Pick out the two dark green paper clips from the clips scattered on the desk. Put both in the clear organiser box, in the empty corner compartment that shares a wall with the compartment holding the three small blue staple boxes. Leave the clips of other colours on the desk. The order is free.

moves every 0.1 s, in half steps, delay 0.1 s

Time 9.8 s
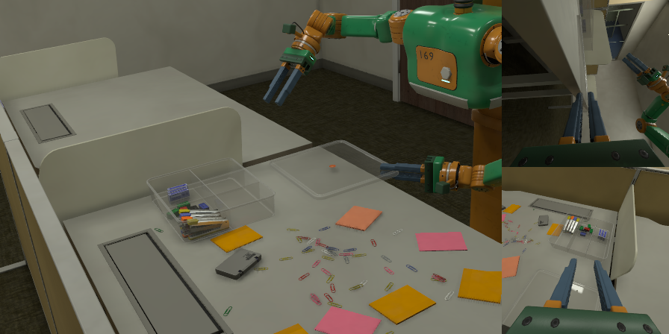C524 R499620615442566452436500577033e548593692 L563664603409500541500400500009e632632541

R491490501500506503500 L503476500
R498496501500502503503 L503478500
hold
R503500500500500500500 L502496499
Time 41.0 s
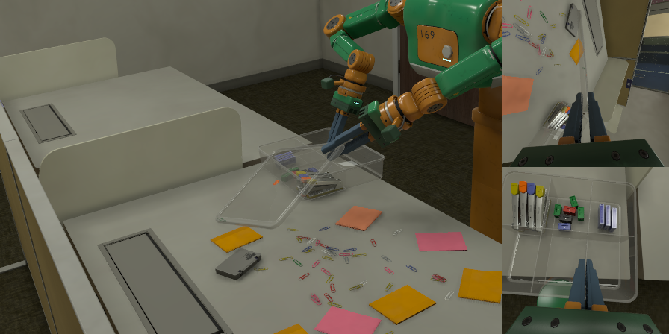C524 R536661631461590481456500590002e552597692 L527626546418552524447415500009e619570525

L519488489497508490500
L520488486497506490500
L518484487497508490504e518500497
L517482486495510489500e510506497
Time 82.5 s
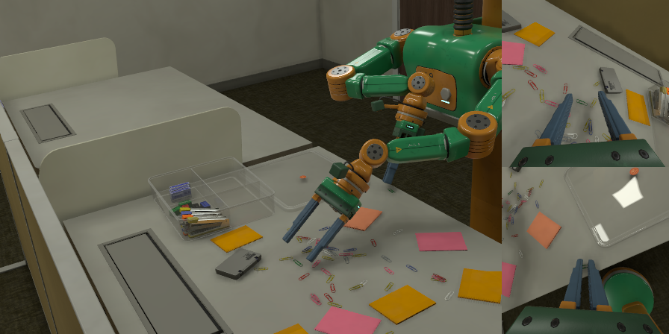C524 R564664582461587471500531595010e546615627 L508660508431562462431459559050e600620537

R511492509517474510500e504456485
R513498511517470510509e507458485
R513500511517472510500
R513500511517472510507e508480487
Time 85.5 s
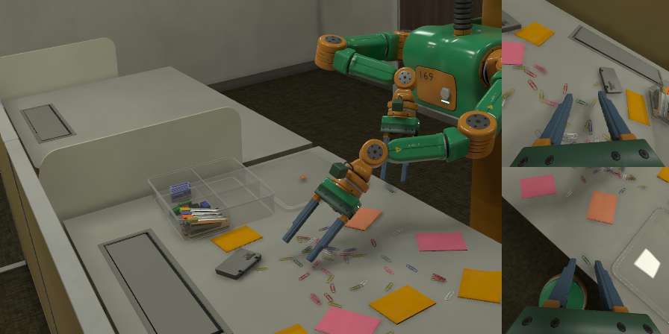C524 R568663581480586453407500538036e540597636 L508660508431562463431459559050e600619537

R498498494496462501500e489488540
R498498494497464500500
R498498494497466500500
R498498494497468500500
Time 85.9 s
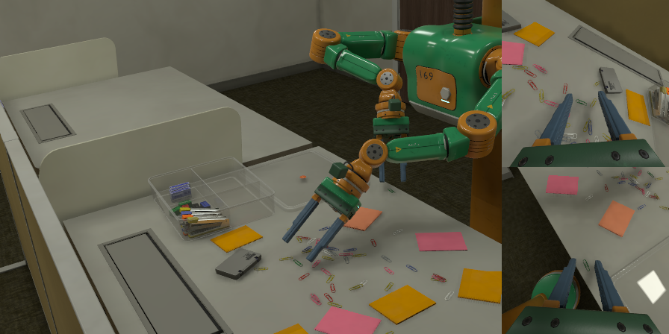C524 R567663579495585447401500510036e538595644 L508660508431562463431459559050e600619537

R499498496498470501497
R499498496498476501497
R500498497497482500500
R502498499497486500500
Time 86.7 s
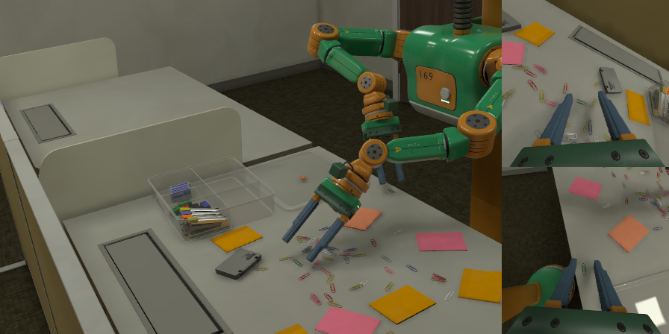C524 R567663577510584446402500483033e537592650 L507660508431562462431459559050e600619537

hold
hold
R502502503
Re504492495
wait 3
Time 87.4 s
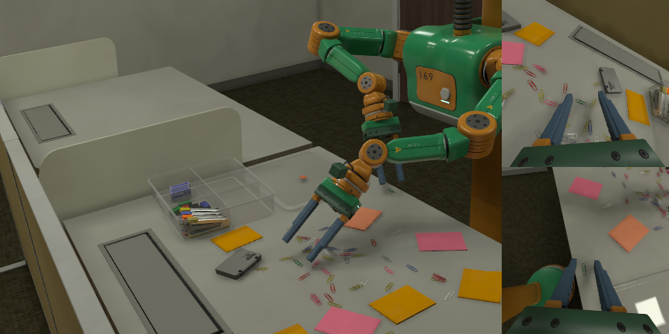C524 R567663577510584446402500483033e537591649 L507660508431562462431459559050e600620537

R502502503500500500496
R503506505
R502510506500500500495
R502510506
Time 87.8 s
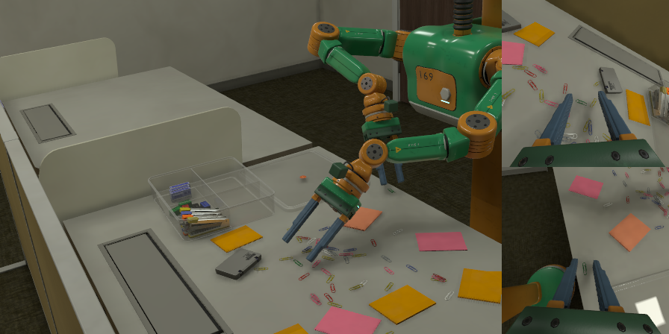C524 R567664578510584446402500483024e537592650 L508660508431562462431459559050e600620537

R502510506
R502510503
R501512502
R501512502
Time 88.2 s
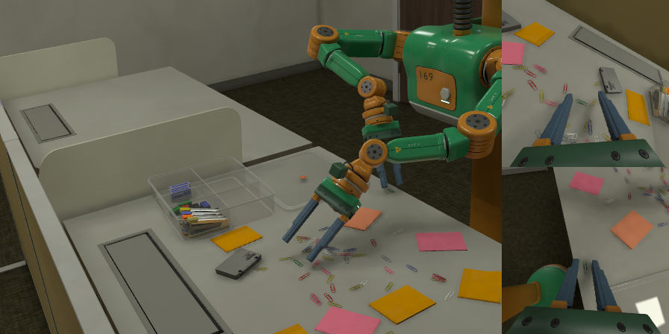C524 R567667578510584446402500483024e537595650 L507660508431562462431459559050e600620537

R501510502
R501510502
R501510502
R501510502
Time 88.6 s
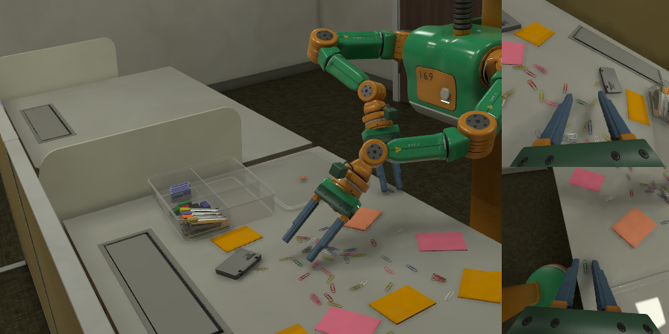C524 R567668578510583446402500482024e537596650 L508659508431562462431459559050e600619537

R501500502
hold
hold
hold
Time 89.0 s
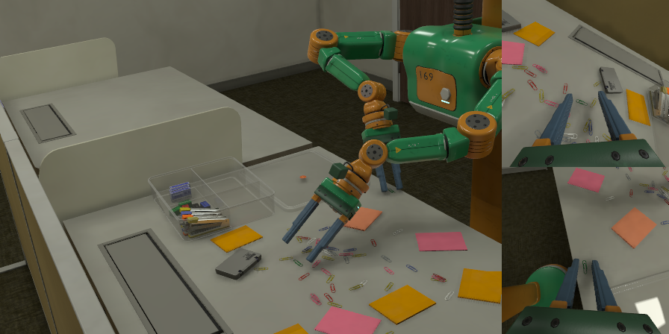C524 R567668578510584446402500483024e537596650 L507660508431562463431459559050e600620537

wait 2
R502504503
R502506503500500500483
hold
R505506504502500499500
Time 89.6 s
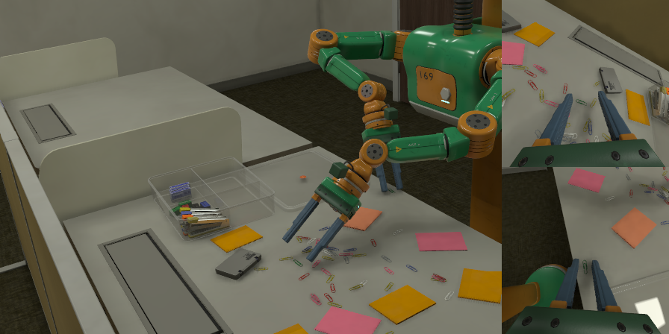C524 R567668578509583446401500483017e537597650 L508659508431562462431459559050e600619537

R506508501503500500497
hold
hold
hold
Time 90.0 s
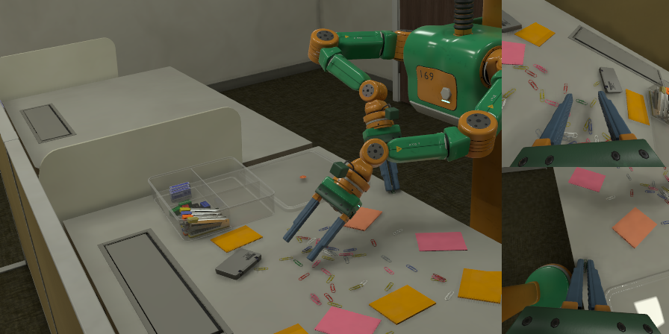C524 R567668579509584446402500482007e537596649 L508659508431562462431459559050e600620537

hold
hold
R500508503502512499500
R500508503502522499500
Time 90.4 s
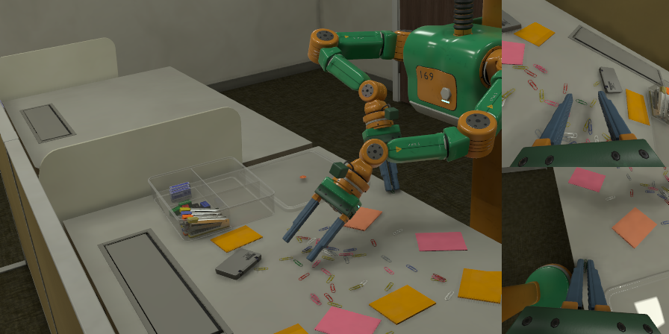C524 R567668579508584446401500486007e537597649 L508659508431562462431459559050e600620537

R501508502503526500500
R501508502503526500500
R501508502502526499500
R501508502503526498500
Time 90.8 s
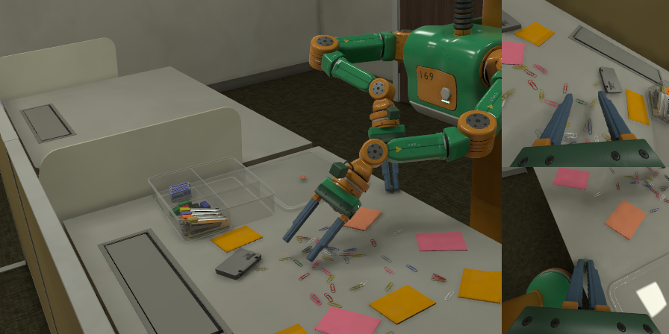C524 R567668579498584446400500503007e537600647 L508659508431562462431459559050e600620537

R502508503504526499500
R502508503503526500500
R501508504502526499500
R500508503503526498500
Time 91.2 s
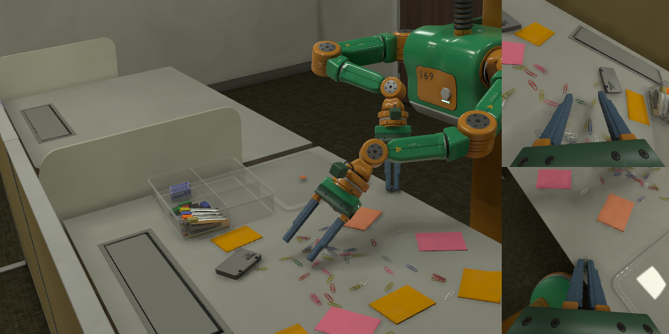C524 R567668579488585448402500522007e538603643 L508659508431562462431459559050e600620537

R502508503503526498500
R502508503503526498500
R502510503503526498500e510508473
R502510503503524500500
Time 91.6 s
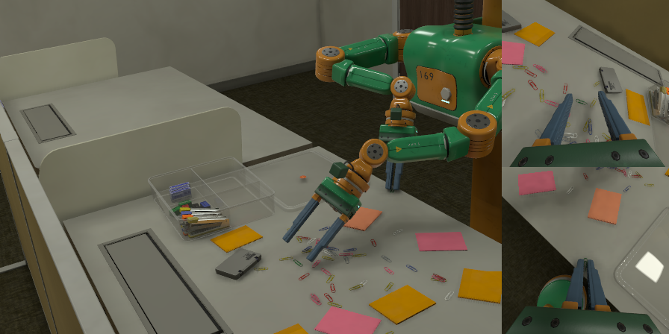C524 R567668579478585453410500543007e540605636 L508659508431562462431459559050e600620537

R500510503503526500500
R500510503503526498500
R502510503503526498500
R501510504503526498500
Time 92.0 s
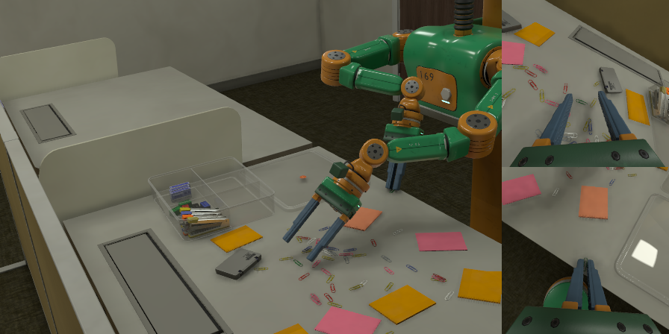C524 R567668580469586459420500559007e543607630 L508659508431562462431459559050e600620537

R501510504503526498500
R501510504502526499500
R501510504502526499500
R501510504502526496500
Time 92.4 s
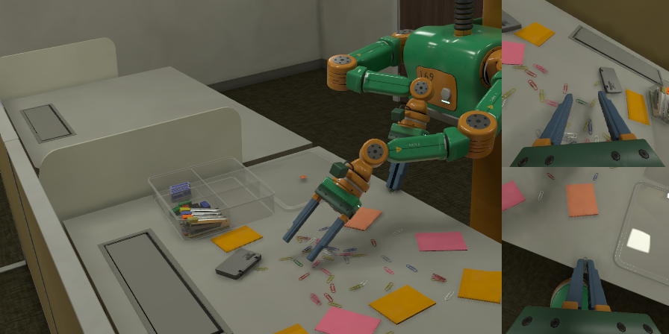C524 R567668580463586465431500572007e545608627 L508659508431562462431459559050e600620537

R502510503502524496500
R501510504502524499500
R501510504502526499500e514498482
R502510503500524497500e513488484
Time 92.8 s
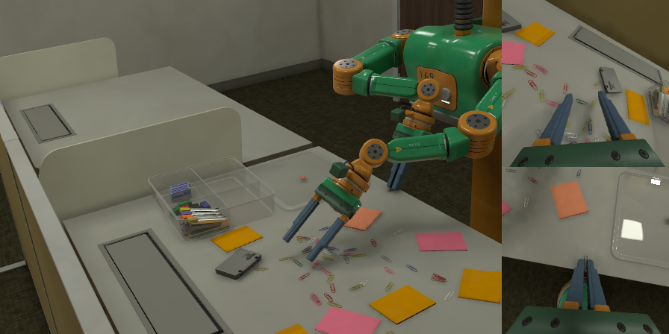C524 R568668580458587474448500585005e549609622 L508659508431562462431459559050e600620537

R501510502500516497500e507490490
R500510503502506499515e502502499
Re498502501
hold
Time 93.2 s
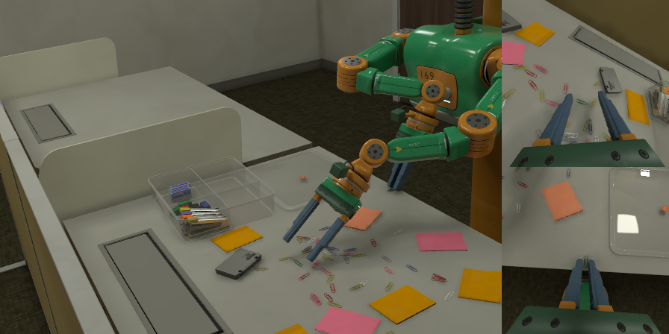C524 R568668580457587477454500589018e551608620 L508659508431562463431459559050e600619537

hold
R496508505
R496500505502500499500
R499492506502500499511
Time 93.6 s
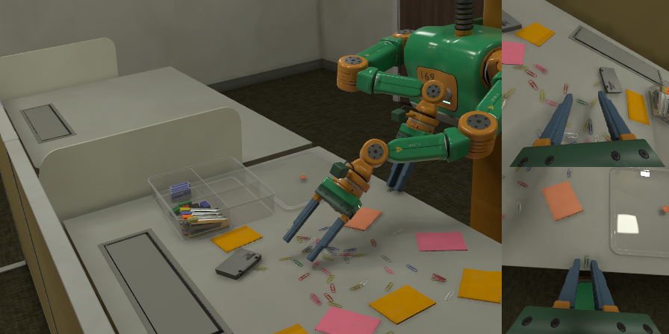C524 R568668580457587477454500589020e551607620 L508659508431562463431459559050e600620537

R509486509
R518486512500500500508e509488491
R520490510e510486490
R516496508e509486491
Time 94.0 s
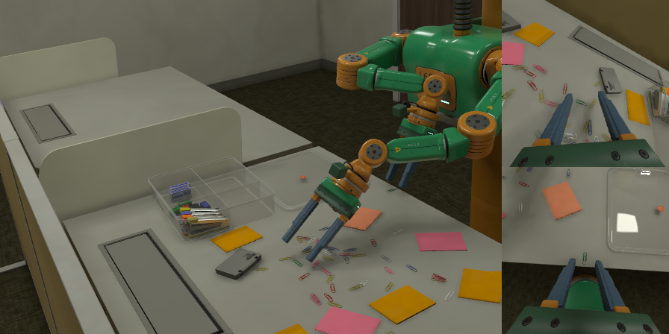C524 R570666582457588478454500589038e551606619 L507659508431562463431459559050e600620537

R509498506
hold
hold
hold
R500502503500500500462
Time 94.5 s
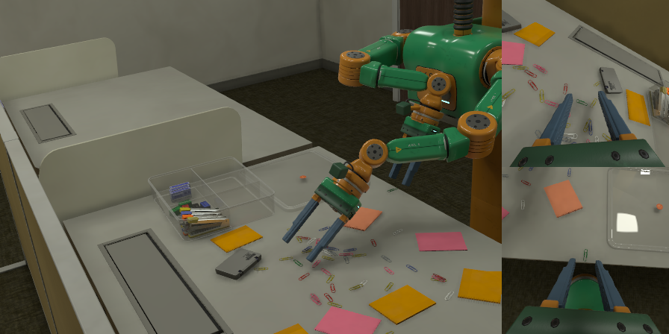C524 R571665582457588478454500589038e552604618 L508660508431562462431459559050e600619537

R498502501
R494500499
R493500497
R493500497
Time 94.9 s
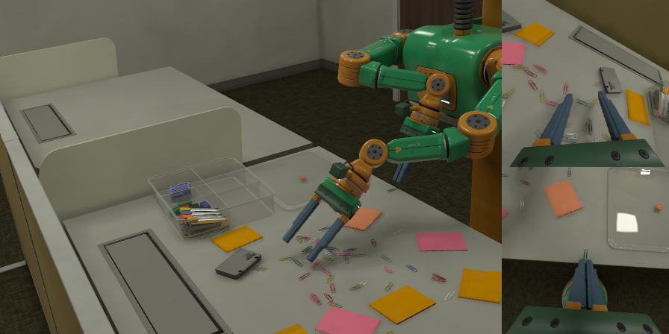C524 R571665582457588478454500589000e552604618 L508660508431562463431459559050e600619537

R494500499
R494500499
R493502497
R493502497
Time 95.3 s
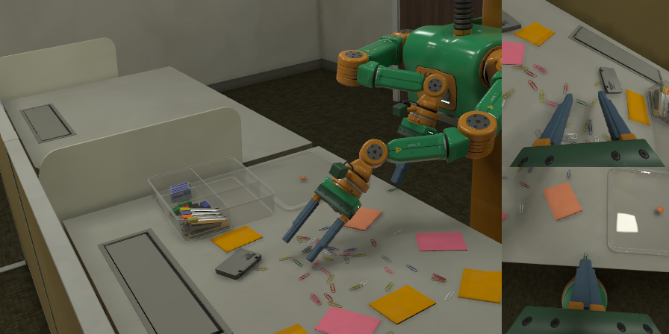C524 R569665581457588478454500589000e551603619 L508660508431562463431459559050e600619537

R493500497
R493500497
R494500499
R494500499
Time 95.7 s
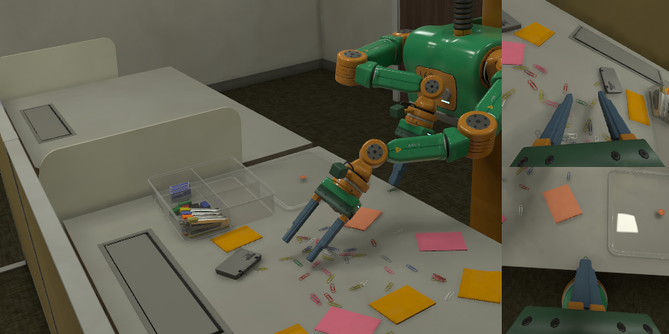C524 R567666580457588478454500589000e551603620 L508660508431562463431459559050e600619537

R493500497498502501500
R493502497
R494502499
R494500499
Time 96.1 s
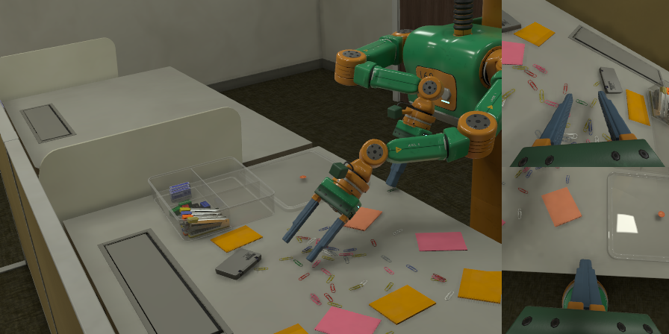C524 R565666579457587478455500589000e550603620 L508660508431562463431459559050e600619537

R493500497
R493500497
R493500500
R493500500
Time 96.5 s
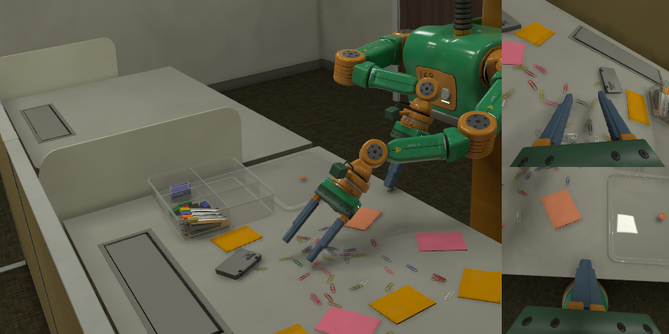C524 R564666578457587478454500589000e549603621 L508660508431562463431459559050e600619537

R493500497
R495500496
R493500497
R494502499
